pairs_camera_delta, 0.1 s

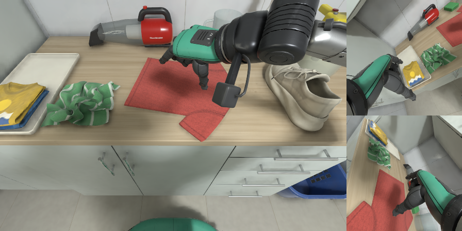R 24 -101 390, -8 23 97, -84 -54 6, 72, tips 15 -12 123, 16 106 124, 6 43 74, -10 40 66, -21 39 60. L -439 -103 227, 0 60 80, 0 80 -60, 72, tips 15 12 123, 16 -106 124, 6 -43 74, -10 -40 67, -21 -39 60. Base. Head 0 46. Camera 1293, 0 -60 -80

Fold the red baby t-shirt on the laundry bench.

R: position x=+18 y=+44 z=+1 rotation rx=-13.6 ry=+4.4 rz=+3.8 grip=-1 thumb thumb_x=+0 thumb_y=+0 thumb_z=+0 index index_x=+0 index_y=+0 index_z=+0 middle middle_x=+0 middle_y=+0 middle_z=+0 ring ring_x=+0 ring_y=+0 ring_z=+0 little little_x=+0 little_y=+0 little_z=+0 | L: position x=+0 y=+0 z=+0 grip=-1 thumb thumb_x=+0 thumb_y=+0 thumb_z=+0 index index_x=+0 index_y=+0 index_z=+0 middle middle_x=+0 middle_y=+0 middle_z=+0 ring ring_x=+0 ring_y=+0 ring_z=+0 little little_x=+0 little_y=+0 little_z=+1 | base forward=+0 left=+0 turn_left=+0.0
